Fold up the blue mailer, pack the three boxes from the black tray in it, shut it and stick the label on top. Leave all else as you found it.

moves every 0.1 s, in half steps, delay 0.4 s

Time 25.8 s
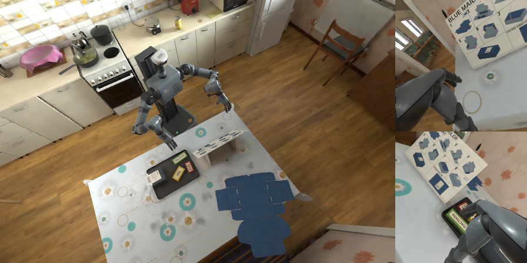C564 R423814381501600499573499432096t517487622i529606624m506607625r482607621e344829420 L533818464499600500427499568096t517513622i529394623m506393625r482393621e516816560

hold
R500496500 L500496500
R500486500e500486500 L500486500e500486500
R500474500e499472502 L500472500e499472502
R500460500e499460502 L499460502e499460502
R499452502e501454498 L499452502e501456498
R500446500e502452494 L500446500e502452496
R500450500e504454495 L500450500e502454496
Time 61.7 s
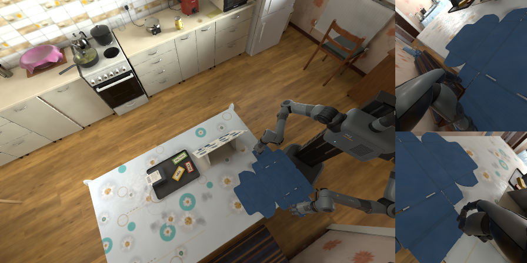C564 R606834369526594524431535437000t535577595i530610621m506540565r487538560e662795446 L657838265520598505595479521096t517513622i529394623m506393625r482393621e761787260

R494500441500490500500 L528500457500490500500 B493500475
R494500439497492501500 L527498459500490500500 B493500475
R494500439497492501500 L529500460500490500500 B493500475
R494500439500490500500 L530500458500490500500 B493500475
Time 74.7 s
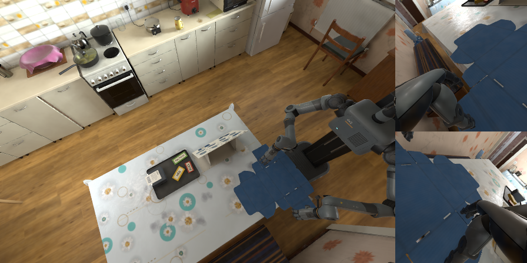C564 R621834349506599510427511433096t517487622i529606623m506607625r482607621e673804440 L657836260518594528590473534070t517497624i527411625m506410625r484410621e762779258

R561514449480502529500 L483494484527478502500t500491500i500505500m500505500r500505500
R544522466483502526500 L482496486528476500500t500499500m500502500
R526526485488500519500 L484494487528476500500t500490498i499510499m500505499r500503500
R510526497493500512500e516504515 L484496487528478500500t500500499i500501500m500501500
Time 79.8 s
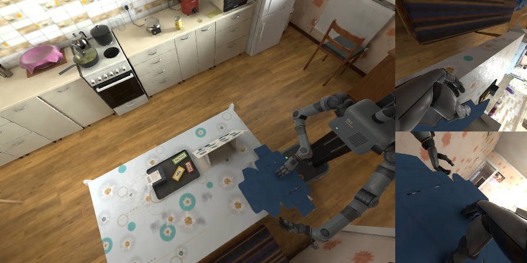C564 R646844327467593482430464439096t517489622i529606623m506607625r482607621e694818439 L619826241420472553539409511031t517477624i526429624m506429624r485429621e737791273

L467504554502500494500t500495500i500503500m500503500r500504500
L467502556502500494500t500494500i500504500m500504500r500505500
L472504549i500504500m500504500r500505500
L480504533501500498500t500496500i500504500m500504500r500505500
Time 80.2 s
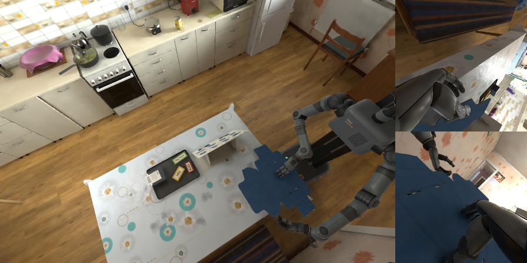C564 R646844327467593482430464439096t517490622i529606623m506607624r482607621e694819439 L618826243419472552538408510031t517477624i526429624m506429624r485429621e738791272

L488504519t500496500i500504500m500504500r500505500
Rm500500501 L492500510t500496500i500504500m500504500r500505500
L495500507t500495500i500504500m500504500r500505500
L495500507t500495500i500504500m500504500r500505500
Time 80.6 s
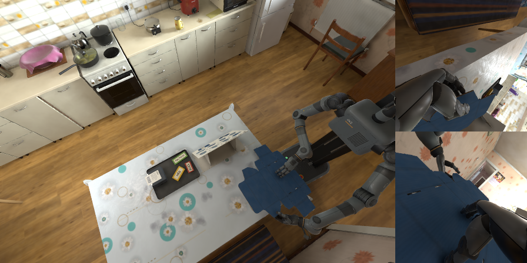C564 R646844327467593482430464439096t517490622i529606623m506607624r482607621e694819439 L611827254419474552535407509022t517472624i525433624m506433624r486434621e738794274

L498502506t500495500i500504500m500504500r500506500
L495502507t500495500i500504500m500504500r501506500
L496502505t499495500i500504500m500505500r501506500
L496500505t499495500i500505500m500505500r500501499
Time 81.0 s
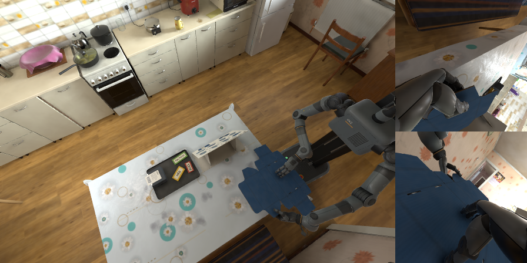C564 R646844327467593482430464439096t517490622i529606623m506607625r482607621e694819439 L610827257419475552535407509014t517468624i525437624m506437624r486439621e737794275

R496504498501500498500 L498498504t500500499i500505500m500505500
R496504498504500495500 L503494503498500506500i500505500m500501500
R496506498506500491500 L507490505493502512500t501492498i500502499m500501499
R494506498508500486500t500502500m500501499 L510484508487502521500t501484496i500503498m500502499
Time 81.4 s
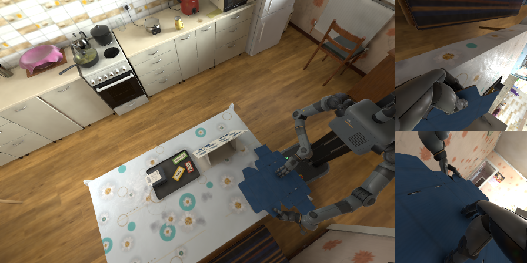C564 R646844327467593482430463439096t518490622i529606623m506607625r482607621e695819439 L609827259419475552535407509003t517462624i524442625m506443624r487446622e737794276

R493506497509500482500 L513478510484502528500t501480494i500506497m500504498r500502499
R493506497512500481500 L517476511483502532500i499509496m500505497
R492506499513500477500 L516476513483504532500t501484494m500507497
R494506500514500476500t500498501m500501501 L516478513482504529500
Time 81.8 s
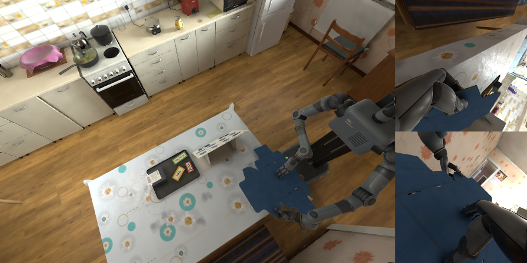C564 R646844327470594484429467438096t518490622i529606623m506607625r482607621e694818438 L609826260420472553539409511000t517462624i524446625m506445625r487445621e739796276

R493506497516500472500t499496500 L517482511481506527500m500507497r500505498
R493506497516500470500e469486466 L515490510480510522500
R494506498516500470500 L516496509480512518500
R496506498514498476500t500499500m500500501 L519494508477512514500
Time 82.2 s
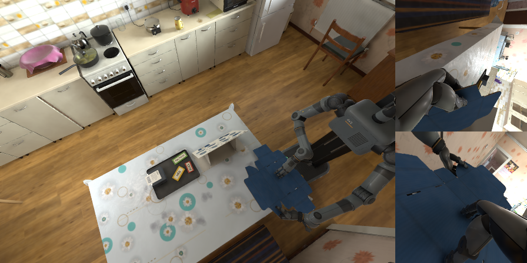C564 R645844326483598491425481436096t518492622i529606623m506607624r482607621e690817434 L613820261428463558558421521000t517458624i524444625m506443625r487443621e743801278

R499506497511498483500 L525488508474512515500
L527480513470514516500e517498490
Rm500500501 L528478516470514516500e522498487
L529478518469514513500
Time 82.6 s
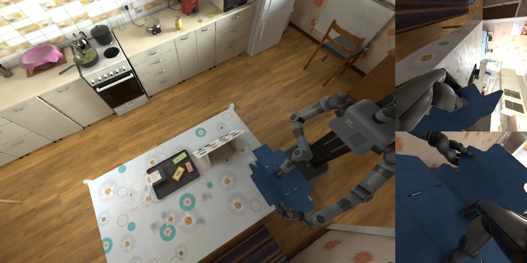C564 R644844326501600500423501436096t517488622i529606623m506608624r482607621e685815428 L617818264438461568572437528000t516458624i524445624m506443625r487443621e743804281

Rm500500501 L531480519469512513500
L533482520468510515500
R501512503 L532484522468510515500
L532486522466508514500
